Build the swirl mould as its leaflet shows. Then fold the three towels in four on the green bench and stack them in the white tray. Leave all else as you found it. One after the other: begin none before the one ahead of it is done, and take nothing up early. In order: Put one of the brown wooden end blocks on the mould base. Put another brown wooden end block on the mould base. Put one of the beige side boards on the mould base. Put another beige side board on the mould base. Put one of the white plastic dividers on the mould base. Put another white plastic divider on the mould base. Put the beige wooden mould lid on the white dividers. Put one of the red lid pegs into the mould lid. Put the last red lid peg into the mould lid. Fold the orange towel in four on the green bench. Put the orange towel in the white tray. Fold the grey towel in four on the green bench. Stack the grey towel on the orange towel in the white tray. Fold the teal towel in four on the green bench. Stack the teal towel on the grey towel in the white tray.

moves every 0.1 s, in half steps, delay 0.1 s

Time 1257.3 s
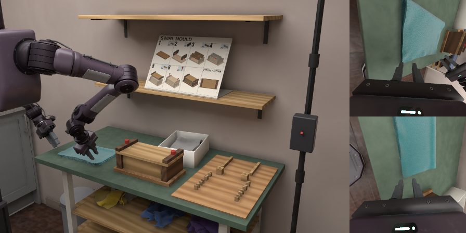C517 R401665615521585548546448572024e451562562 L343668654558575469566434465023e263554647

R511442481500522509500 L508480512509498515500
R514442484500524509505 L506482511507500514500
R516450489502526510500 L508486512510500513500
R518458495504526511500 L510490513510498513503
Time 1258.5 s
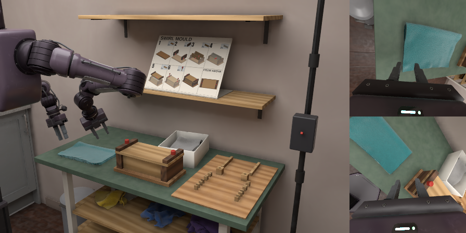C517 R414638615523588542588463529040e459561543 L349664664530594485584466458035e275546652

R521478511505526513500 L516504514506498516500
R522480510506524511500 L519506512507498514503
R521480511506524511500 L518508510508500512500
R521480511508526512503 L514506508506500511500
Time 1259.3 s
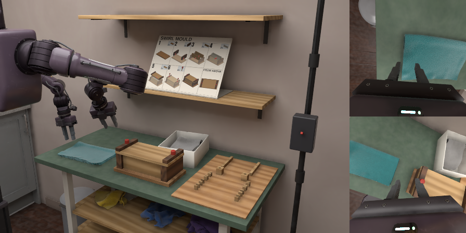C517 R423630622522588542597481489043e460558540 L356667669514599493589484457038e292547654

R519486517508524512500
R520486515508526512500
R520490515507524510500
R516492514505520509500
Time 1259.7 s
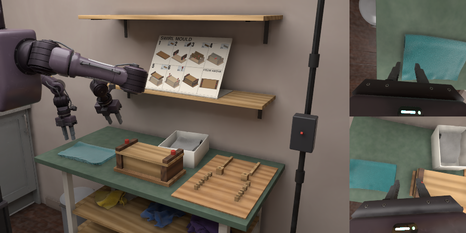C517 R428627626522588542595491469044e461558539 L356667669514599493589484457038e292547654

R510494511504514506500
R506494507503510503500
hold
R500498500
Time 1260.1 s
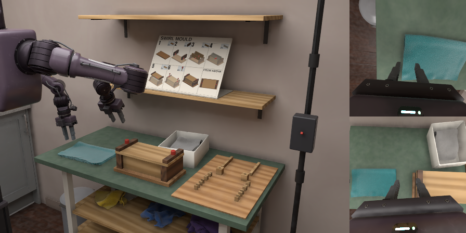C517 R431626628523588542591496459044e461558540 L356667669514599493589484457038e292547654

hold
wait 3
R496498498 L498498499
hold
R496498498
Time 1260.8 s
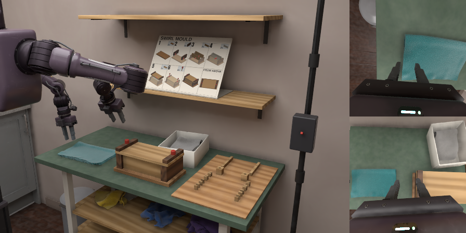C517 R431626628523588542591496459044e461558540 L356666669514599493589484457038e292547654

L498500499
hold
hold
R514498493 L497504497
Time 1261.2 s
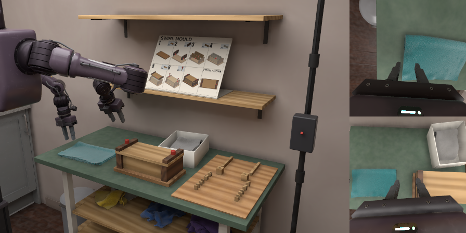C517 R431626628523588542591496459044e461558541 L356667669514599493589484457038e293548654

R532498486 L498510495
R546498479 L501516494500502500500
R557496475 L501520494
R564496473 L499522493
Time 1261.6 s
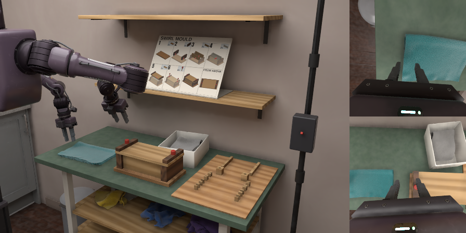C517 R437626626523588542591495459044e462556535 L356669669514599493589484456038e293549654

R563496475 L499522493
R561496475 L498522495
R559496476499500502500 L499524493
R553496478 L498520495
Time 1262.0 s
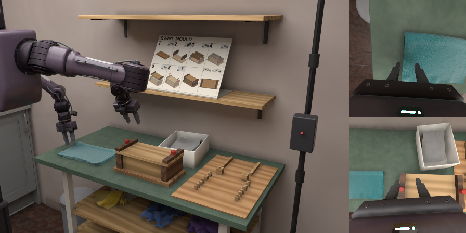C517 R450626621523588542591496459044e464552523 L356674668514599493588484456038e295553653

R547498481 L498516495
R535498485 L500512496
R523496488 L499508497
R509496495 L496504498500502500500
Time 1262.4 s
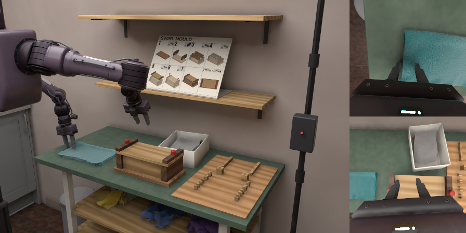C517 R462625617522588541591496459044e464549516 L356679667514599493589484456038e297556652

R501498498
hold
hold
hold
hold
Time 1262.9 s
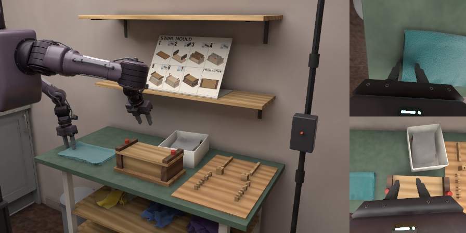C517 R464625616522588541591496459044e464549515 L356679667514599493588484455038e297556652

hold
L498500499499498497500
L498502499
R496498498
L499500497501500498496
L499500497
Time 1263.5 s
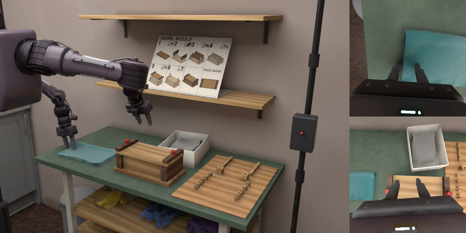C517 R464625616522588541591496459044e464549515 L356680667515599492588483456038e297556652

L501500498500500500493
L502500496499500497500
L502500496498500495489
hold
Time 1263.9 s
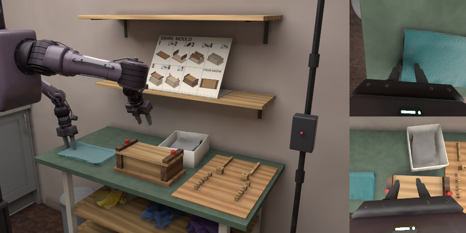C517 R464625616522588541591496459044e464549515 L357680666516598492588482456031e296557652

L501500498497500497496
L502500496498500495500
L502502496498500495496
L502502496496500494500
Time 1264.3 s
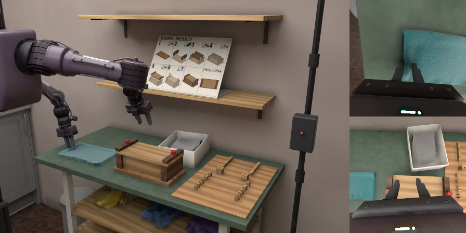C517 R464625616522588541591496459044e464549515 L357680666519598490588479457023e295557652

L501502498497500492496
L502502496497500492500
L502502496496500494496
L502502496498500495500
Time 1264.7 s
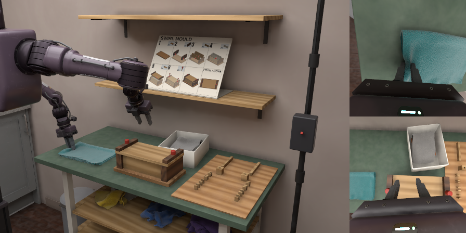C517 R464625616522588541591496459044e464549515 L358680666524596488586473457016e293558652

L502502496499500497496
hold
L502502496500500500495
hold
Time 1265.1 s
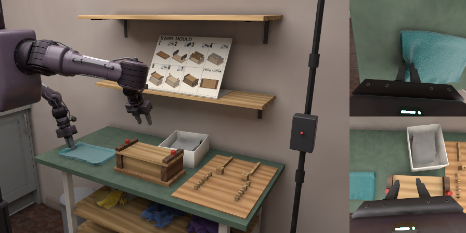C517 R464625616522588541591496459044e464549515 L358680666526596487586470458011e293559651

hold
hold
L502500496500500500495
hold
L499502497
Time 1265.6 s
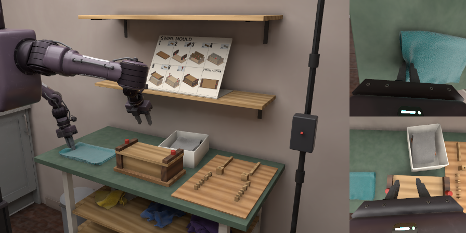C517 R464625616522588541591496459044e464549515 L359680665526596487586471458009e293559651

L499502497
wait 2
L499492497502500501500
L502480496503500503500
L502468496502500505500
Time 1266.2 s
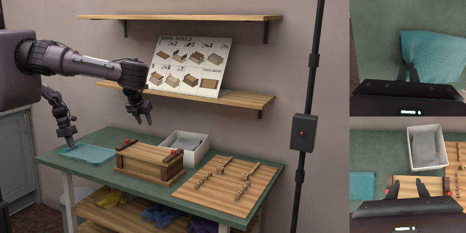C517 R464625616522588541591496459044e464549515 L359680665526596487586471458009e292558652

L502460496504500506500
L507456494504502506500
L513458490504500506500
L519464487502500505500
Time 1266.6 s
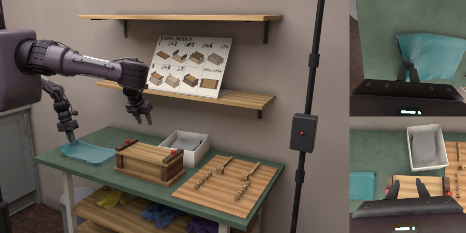C517 R464625616522588541591496459044e464549515 L361671664522597490587476456009e292553653

L522466485502500505500
L522468485504500506500
L523468486504500506500
L524468484502500505500
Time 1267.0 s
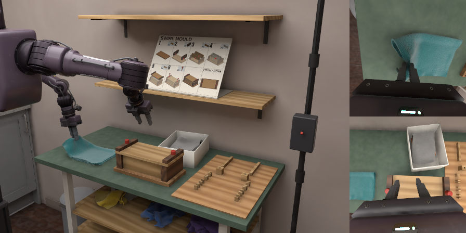C517 R464625616522588541591496459044e464549515 L366663662517598492588481456008e295549654

L527468483502500505500
L528472482502502505500
L528476482502502505500
L530480481502500505500
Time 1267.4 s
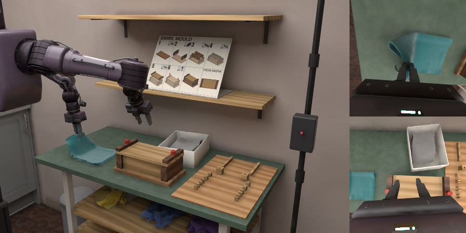C517 R464625616522588541591496459044e464549515 L373657658513599494588485455008e301546654

L533486480504500506500
L533492480504502506500
L532494481e547496488
L518496488501500503500e533496490
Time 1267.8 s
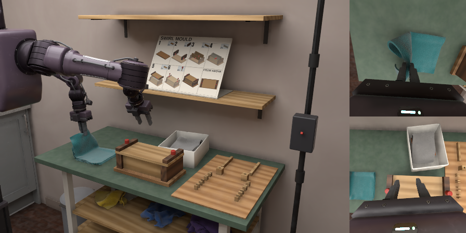C517 R464625616522588541591496459044e464549515 L381654654509600496588490454008e310545652

hold
hold
hold
L496498498
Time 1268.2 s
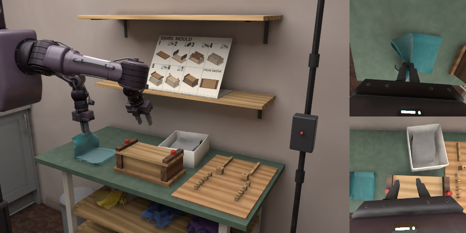C517 R464625616522588541591496459044e464549515 L382654653508600496588491454008e314544651

hold
hold
hold
hold
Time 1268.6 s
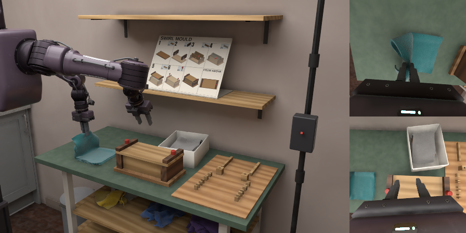C517 R464625616522588541591496459044e464549515 L382654653508600496588491454008e314544651

hold
hold
hold
hold
hold
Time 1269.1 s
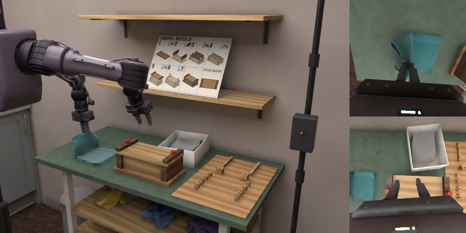C517 R464625616522588541591496459044e464549515 L382654653508600496588491454008e314544651

hold
L505496493
L514496489502500501500
L523498486503500503500
L530500482502500505500
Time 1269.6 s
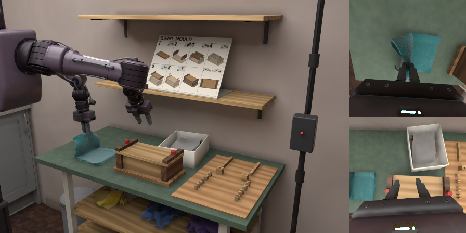C517 R464625616522588541591496459044e464549515 L385654652507600497589492454008e315544651

L532504481502500505500
L530512482503500503500
L527516483503502503500
L524518484503502503500
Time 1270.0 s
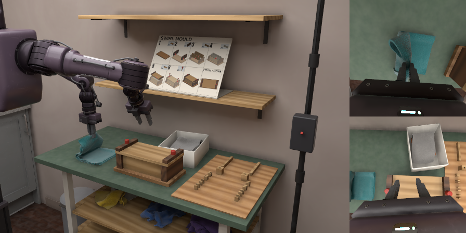C517 R464625616522588541591496459044e464549515 L392656648503600498589496454008e325546646

L524520484503500503500
L524522484503500503500
L524524484503502503500
L522528485503502503500
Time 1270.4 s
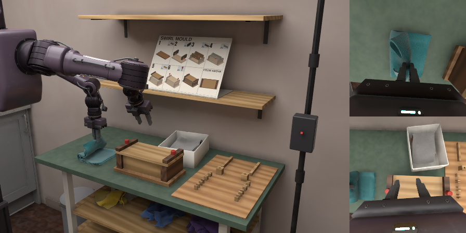C517 R464625616522588541591496459044e464549515 L399661645500600500588500453008e334551640

L518530488
L516530489502500501500
L510528491502500501500
L508524492502500501500
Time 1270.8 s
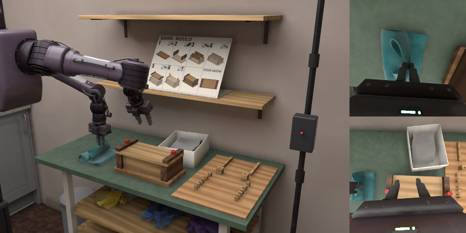C517 R464625616522588541591496459044e464549515 L403667643498600501588502453008e342557632

L504516495502500501500
L500512496
hold
hold
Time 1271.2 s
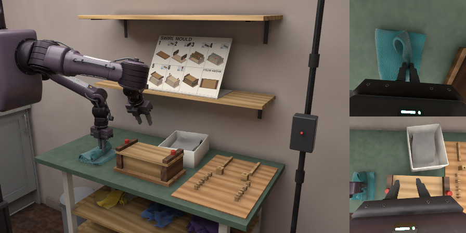C517 R464625616522588541591496459044e464549515 L405672642498600502588503453008e345561626

hold
hold
hold
L492498499
hold
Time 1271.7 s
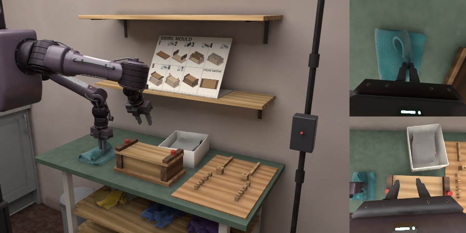C517 R464625616522588541591496459044e464549515 L405672642498600502588503452008e345561626

hold
hold
hold
hold
L497498497499500502516
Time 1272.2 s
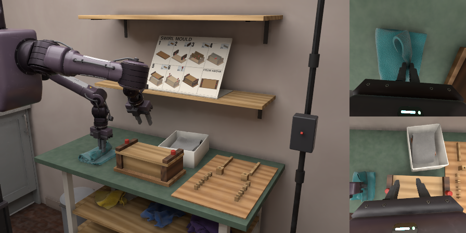C517 R464625616522588541591496459044e464549515 L405672642498600502588503452008e345561627

L497498497499500502524
L500496496
L500496496499500497528
L502496495
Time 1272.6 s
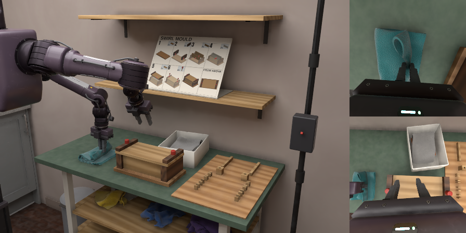C517 R464625616522588541591496459044e464549515 L405672641497600501588503452017e346561625

L504496495498500495500
L507494490496500494500
L508494492497500492500
L509492489495500491500
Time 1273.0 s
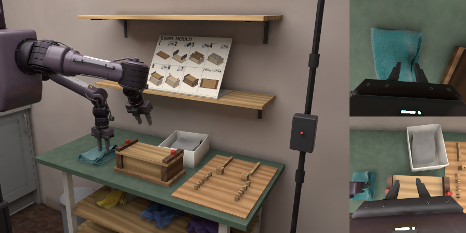C517 R464625616522588541591496459044e464549515 L407672640500600499588500452036e345561626

L508492491495500491500
L508488492495500491500e490506509
L505484493497500492500
L501480494496500494500
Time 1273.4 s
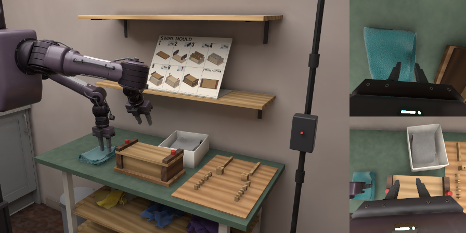C517 R464625616522588541591496459044e464549515 L410670639507600496588492452036e343561629

L499472497498500495500
L493464501497500497500
L485456504497500497500
L473448506
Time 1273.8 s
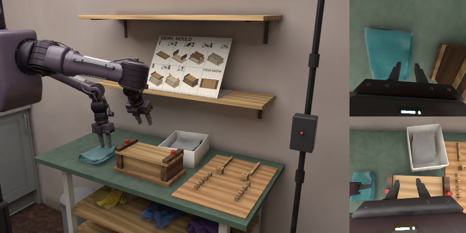C517 R464625616522588541591496459044e464549515 L411665638510599494587488453036e339558634

L462446512
L455448517
L453454519
L467472510
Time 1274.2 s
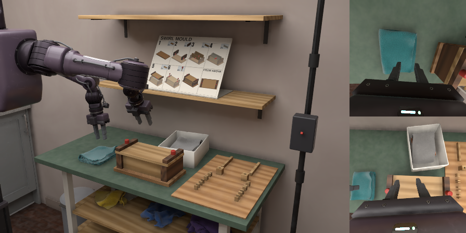C517 R464625616522588541591496459044e464549515 L404653641512599494587487453036e329550644

hold
hold
L498500499
hold
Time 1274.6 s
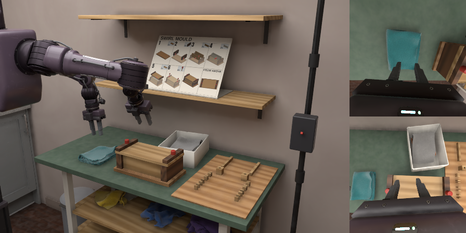C517 R464625616522588541591496459044e464549515 L400650643512599493587487453036e325548646

hold
hold
L496498500
hold
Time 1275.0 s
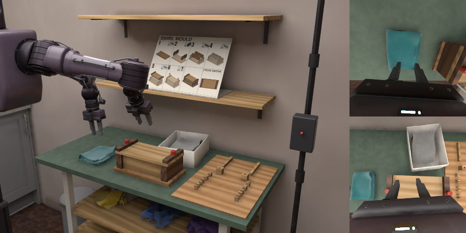C517 R464625616522588541591496459044e464549515 L400650643511599493587487453036e325548646

hold
L498500499
hold
R493498501502504501500 L488494501
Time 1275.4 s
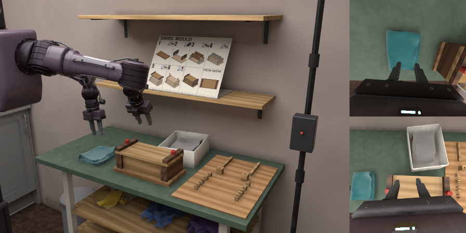C517 R464625616522588541591496459044e464549515 L400650643511599493587487453036e325548646

R488498503503512503500 L474486508
R480498506505520509500 L458476516
R474498510507526514500 L443468521
R471498511507530514500 L436464522501500498503
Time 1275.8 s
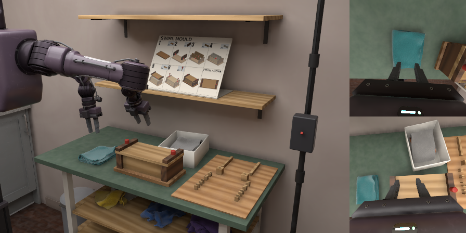C517 R462625617522588541586502449044e464550516 L394646646512599493587487453036e319546649

R471498511507532514500 L434464521e443472521
R470500513507532514500 L434464521e441472516
R471500511507530514500 L436462522e442472512
R471500511507530514500 L438462521
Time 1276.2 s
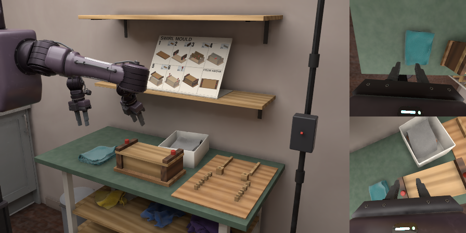C517 R455626620522589541570515430044e463553521 L379638651513599494587486453039e304540654

R471500511507532514500 L437462520
R471500511507532514500 L436462522
R468498512507532514500 L436460522
R469500511507532514500 L435460519
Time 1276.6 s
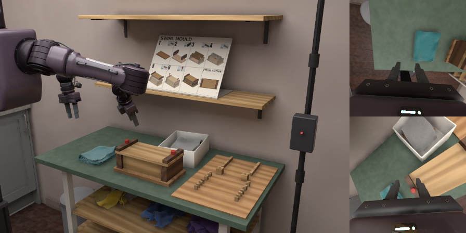C517 R450626623522589540552525418044e463555525 L368631655512599494587486453039e290534655

R469500511509532515500 L437460520
R470500513509530515500 L437460520
R471500511507530514500 L437460518
R469500511507532514500e494510534 L437460518
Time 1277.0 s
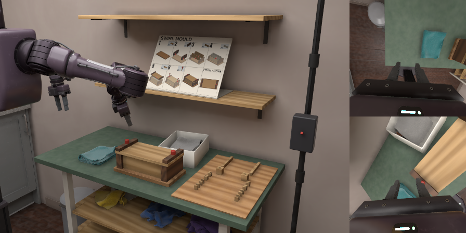C517 R443626626522589541524535410044e462558530 L352621661513599494587486453039e275530653

R468500512507532514500 L439460519
R470500513507532514500 L437460518
R468502512507532514500 L437458518e457484479
R469502511507532514500 L440458517e458478477
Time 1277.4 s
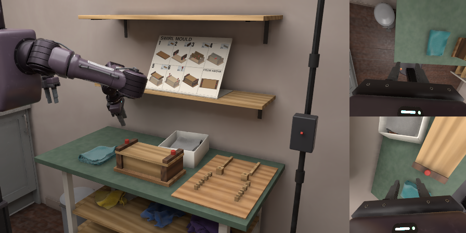C517 R437627629522589540500541409044e460561537 L340613665513599494587486453039e262527648

R469502511507532514500 L441458516e458476475
R469502511507532514500 L443460515e467476477
R469502511507532514500e492500534 L451464513e474478480
R469502511507532514500e495488537 L458470510e480488485
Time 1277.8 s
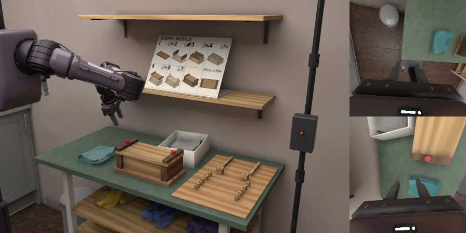C517 R430627632522589539473544414044e457565543 L327604669513599494587486453039e252522642

R468502512507532514500e493488536 L471478507e488496488
R469502511507530514500e491492535 L484488502
R469502511507532514500e490490537 L494494499
R469502511507532514500e488490538
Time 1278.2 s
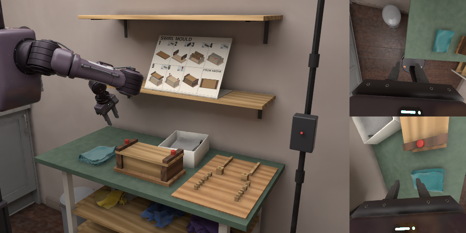C517 R422628635522590539446544429044e456562551 L320599671513599494587486453039e248521639

R469502511507532514500e489490535
R467502510509532515500e487490534
R467502512509532515500e487488536
R467504512508532512500e482488540
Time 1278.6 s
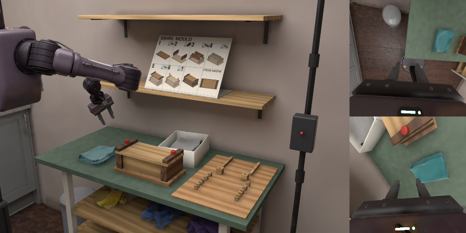C517 R415629638521590539425540447044e453560558 L320599671512599494587486453039e248521639

R467502510507532510500e476488544
R467502510507532510500e474488543
R465504511509534510500e472488544
R466504509509534508500e469488545
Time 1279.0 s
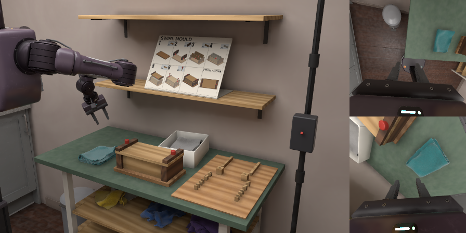C517 R407630642524589538411536471044e449557568 L320599671512599494587486453039e248521639

R466502509508534508500e467486546
R464502508509534510500e464486543
R464504508509534510500e460488541
R466504509507534510500e460484541
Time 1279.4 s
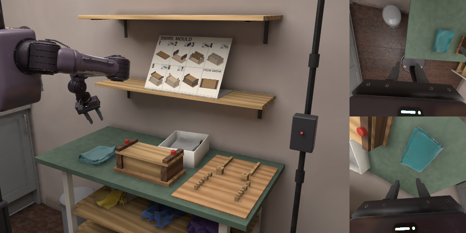C517 R399631644527589537405531497044e441554577 L320599671512599494587486453039e248521639

R463504510507532510500e456486540
R464504508509532508500e456490535
R464504508509534508500e452488536
R466504509508532508500e452484534
